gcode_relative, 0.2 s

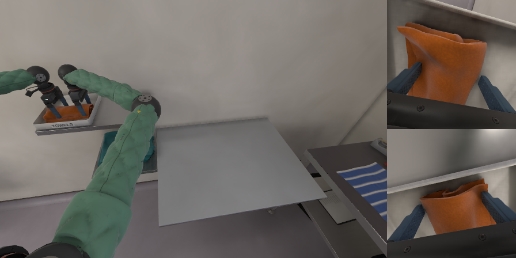R 923 58 360, 0 -2 -100, -100 -7 0, 103. L 914 185 360, 0 -8 -100, 100 8 0, 103. Base. Camera 31 -456 966, 73 -9 -67, -10 -99 2

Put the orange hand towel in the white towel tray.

T1 G91 G1 X-1.9 Y-0.4 Z0.1 A-0.1 B0.3 C0.0 S106.7
T2 G91 G1 X-2.2 Y-0.4 Z0.2 A0.0 B0.0 C0.0 S106.7
